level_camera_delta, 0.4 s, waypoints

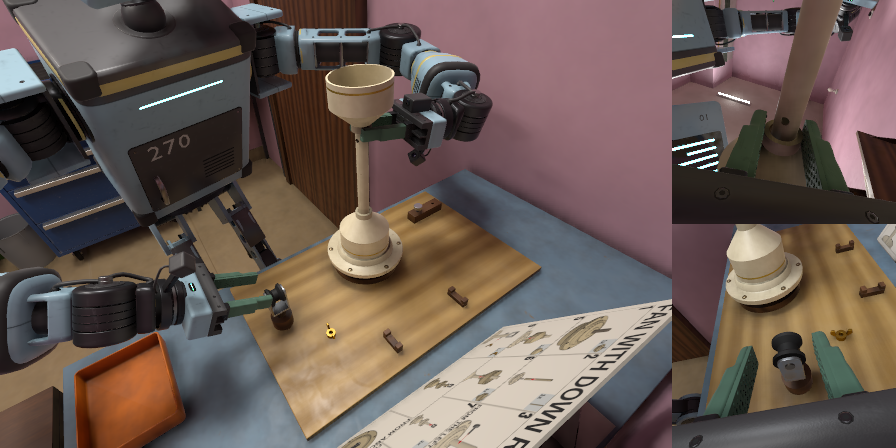R -166 445 350, 74 47 49, 55 0 -83, 50. L 25 253 515, -92 -12 -37, 37 0 -93, 32. Base. Camera 575, -5 66 75, 100 7 0

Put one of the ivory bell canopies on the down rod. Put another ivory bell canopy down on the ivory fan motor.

L500599500500500500469 B500500500
